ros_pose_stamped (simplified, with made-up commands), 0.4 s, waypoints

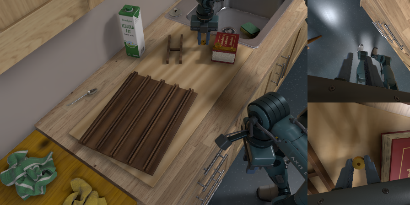R 435 -431 50, 0 0 -100, -99 16 0, 23. L 400 250 205, 1 0 -100, -1 -100 0, 24. Base. Camera 580 609 878, 7 -65 -76, -100 0 -8
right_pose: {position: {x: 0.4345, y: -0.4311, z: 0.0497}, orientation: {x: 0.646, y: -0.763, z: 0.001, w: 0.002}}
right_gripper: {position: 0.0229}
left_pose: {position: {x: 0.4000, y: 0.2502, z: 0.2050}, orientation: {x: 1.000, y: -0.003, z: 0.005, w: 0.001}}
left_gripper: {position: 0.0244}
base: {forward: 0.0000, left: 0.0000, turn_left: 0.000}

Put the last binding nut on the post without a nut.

right_pose: {position: {x: 0.4245, y: -0.4212, z: 0.1197}, orientation: {x: 0.697, y: -0.717, z: -0.001, w: 0.001}}
right_gripper: {position: 0.0142}
left_pose: {position: {x: 0.4001, y: 0.2496, z: 0.2054}, orientation: {x: 1.000, y: -0.003, z: 0.005, w: 0.001}}
